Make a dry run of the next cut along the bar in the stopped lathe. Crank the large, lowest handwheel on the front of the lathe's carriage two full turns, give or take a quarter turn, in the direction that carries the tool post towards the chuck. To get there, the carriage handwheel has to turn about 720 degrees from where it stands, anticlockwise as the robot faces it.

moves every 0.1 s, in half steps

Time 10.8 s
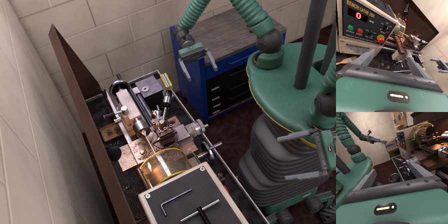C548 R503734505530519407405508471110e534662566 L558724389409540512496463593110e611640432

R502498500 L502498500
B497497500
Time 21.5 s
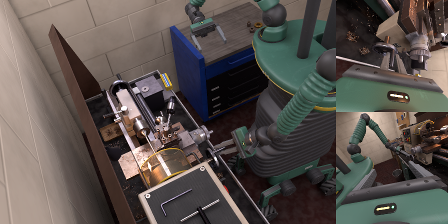C548 R518734551530519407405508471110e549661611 L510779437420558518468435569017e598668428

L518508469
hold
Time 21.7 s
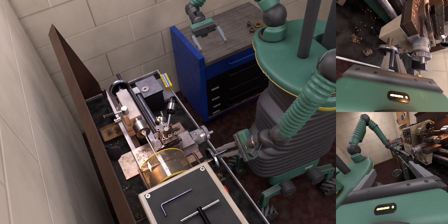C548 R518734551530519407405508471110e549661611 L512779435420558518468435569016e599669427

hold
hold
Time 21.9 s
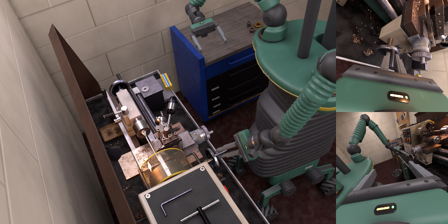C548 R518734551530519407405508471110e549662611 L512779434420558518468435569016e599669427

L511506490499498498540
L513504491499500498540
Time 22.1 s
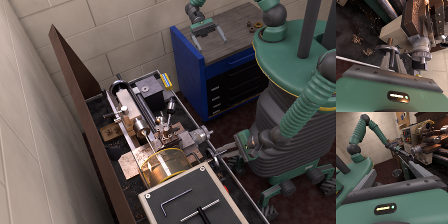C548 R518734550530519407405508471110e549662611 L512779434420558517468435568024e599669427

L523496489499500498540
L531478491498500500528
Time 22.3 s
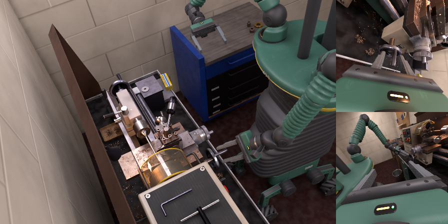C548 R518734550530519407405508471110e549662611 L515778433421558517467435569053e601668427

L548464491
L562454491
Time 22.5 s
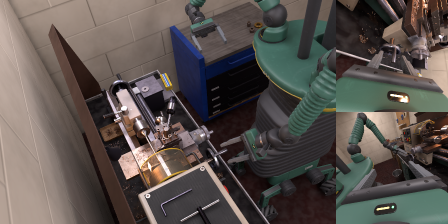C548 R518734550530519407405508471110e549662611 L520774432421558517467436569060e604664429

L564452489
L556456489
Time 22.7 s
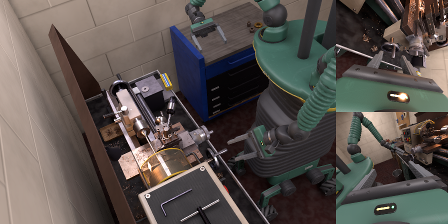C548 R518734550530519407405508471110e549662611 L527769430421559516467436569060e609659433

L534474494e529480517
hold
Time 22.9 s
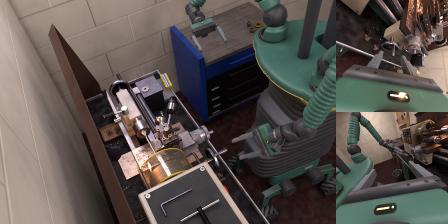C548 R518734550530519407405508471110e549662611 L530767430421559517467436569060e612657435

hold
L500498498
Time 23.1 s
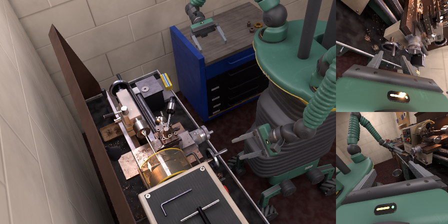C548 R518734550530519407405508471110e549662611 L529768430421559517467436569060e613657435

hold
hold
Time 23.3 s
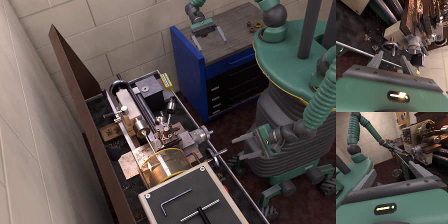C548 R518734550530519407405508471110e549662611 L529768430421558517467436569060e613657435

hold
hold
